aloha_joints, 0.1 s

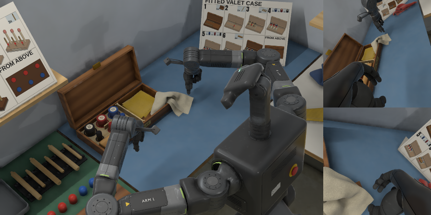R joints 85 45 -78 87 60 -95 91, 567 -289 68, -16 20 -97, 60 -76 -26, 36, tips 15 22 125, 24 72 125, 6 72 125, -10 41 66, -21 39 59. L joints 100 60 -81 120 95 -63 6, 429 157 182, 0 1 -100, -57 82 1, 33, tips 15 -23 124, 24 -71 125, 7 -70 125, -10 -40 66, -21 -39 59. Torso joints 231. Base. Camera -484 926 1496, 51 -51 -69, -73 -68 -5
[1.750, 1.055, -1.418, 2.095, 1.650, -1.106, 0.104, 0.34, 0.015, -0.023, 0.124, 0.024, -0.071, 0.125, 0.007, -0.070, 0.125, -0.010, -0.040, 0.066, -0.021, -0.039, 0.059, 1.483, 0.786, -1.359, 1.518, 1.046, -1.652, 1.589, 0.37, 0.015, 0.022, 0.125, 0.024, 0.072, 0.125, 0.006, 0.072, 0.125, -0.010, 0.041, 0.066, -0.021, 0.039, 0.059, 0.231, 0.000, 0.000, 0.000]

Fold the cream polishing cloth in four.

[1.750, 1.055, -1.418, 2.095, 1.650, -1.106, 0.104, 0.34, 0.015, -0.023, 0.124, 0.024, -0.071, 0.125, 0.006, -0.071, 0.125, -0.010, -0.040, 0.066, -0.021, -0.039, 0.060, 1.463, 0.791, -1.362, 1.526, 1.035, -1.636, 1.598, 0.37, 0.015, 0.021, 0.125, 0.024, 0.072, 0.125, 0.006, 0.072, 0.125, -0.010, 0.040, 0.065, -0.021, 0.039, 0.059, 0.231, 0.000, 0.000, 0.000]
